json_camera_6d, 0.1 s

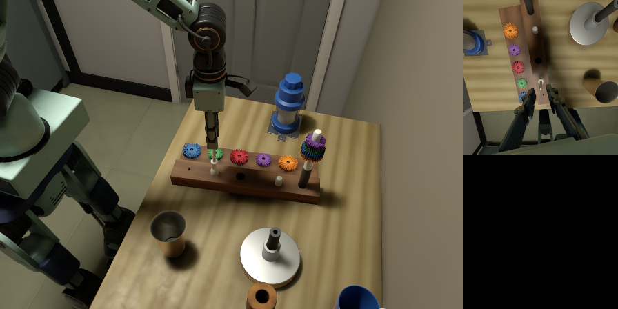R -45 -45 844, -1 63 77, -4 77 -63, 28. Base. Camera 808, 1 -64 -77
{"arm": {"position": [-0.045, -0.045, 0.844], "rotation": [0.999, 0.038, -0.020, -0.042, 0.773, -0.633], "gripper": 0.028}, "base": [0.000, 0.000, 0.000]}

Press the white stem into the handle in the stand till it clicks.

{"arm": {"position": [-0.044, -0.035, 0.854], "rotation": [0.999, 0.038, -0.020, -0.042, 0.773, -0.633], "gripper": 0.028}, "base": [0.000, 0.000, 0.000]}
